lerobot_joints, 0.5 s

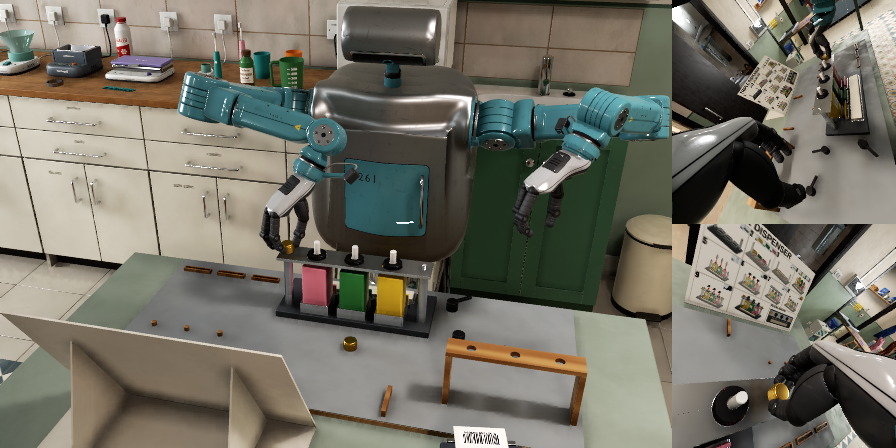R joints 123 26 -103 115 79 -102 130, 484 -133 164, 0 2 -100, 72 -70 -1, 18, tips 14 31 124, 23 64 125, 6 64 125. L joints 148 76 -116 107 116 -70 -15, 465 329 255, 0 0 -100, -70 71 0, 43, tips 15 -18 124, 24 -76 125, 6 -76 125. Torso joints 243. Base. Camera 1621 247 834, -86 -21 -46, -24 97 0
{"right_j1.pos": 123.2, "right_j2.pos": 25.6, "right_j3.pos": -103.2, "right_j4.pos": 115.0, "right_j5.pos": 79.4, "right_j6.pos": -102.3, "right_j7.pos": 129.5, "right_grip.pos": 19, "right_thumb_x.pos": 13.6, "right_thumb_y.pos": 30.9, "right_thumb_z.pos": 123.6, "right_index_x.pos": 23.4, "right_index_y.pos": 63.7, "right_index_z.pos": 124.9, "right_middle_x.pos": 5.6, "right_middle_y.pos": 63.8, "right_middle_z.pos": 124.9, "left_j1.pos": 148.2, "left_j2.pos": 76.1, "left_j3.pos": -116.4, "left_j4.pos": 107.2, "left_j5.pos": 115.6, "left_j6.pos": -70.1, "left_j7.pos": -14.7, "left_grip.pos": 45, "left_thumb_x.pos": 15.0, "left_thumb_y.pos": -17.6, "left_thumb_z.pos": 124.5, "left_index_x.pos": 24.0, "left_index_y.pos": -75.7, "left_index_z.pos": 125.5, "left_middle_x.pos": 6.1, "left_middle_y.pos": -75.6, "left_middle_z.pos": 125.2, "t1.pos": 243.4, "forward.pos": 0.0, "left.pos": 0.0, "turn_left.pos": 0.0}

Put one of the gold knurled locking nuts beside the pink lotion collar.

{"right_j1.pos": 130.2, "right_j2.pos": 6.3, "right_j3.pos": -122.0, "right_j4.pos": 82.3, "right_j5.pos": 118.8, "right_j6.pos": -106.8, "right_j7.pos": 170.1, "right_grip.pos": 3, "right_thumb_x.pos": 17.5, "right_thumb_y.pos": 43.2, "right_thumb_z.pos": 120.4, "right_index_x.pos": 23.0, "right_index_y.pos": 56.8, "right_index_z.pos": 122.8, "right_middle_x.pos": 5.6, "right_middle_y.pos": 57.7, "right_middle_z.pos": 122.8, "left_j1.pos": 148.0, "left_j2.pos": 76.2, "left_j3.pos": -116.4, "left_j4.pos": 107.2, "left_j5.pos": 115.6, "left_j6.pos": -69.9, "left_j7.pos": -14.9, "left_grip.pos": 45, "left_thumb_x.pos": 14.9, "left_thumb_y.pos": -17.7, "left_thumb_z.pos": 124.5, "left_index_x.pos": 24.0, "left_index_y.pos": -76.1, "left_index_z.pos": 125.4, "left_middle_x.pos": 6.2, "left_middle_y.pos": -75.5, "left_middle_z.pos": 125.2, "t1.pos": 243.8, "forward.pos": 0.0, "left.pos": 0.1, "turn_left.pos": 0.0}
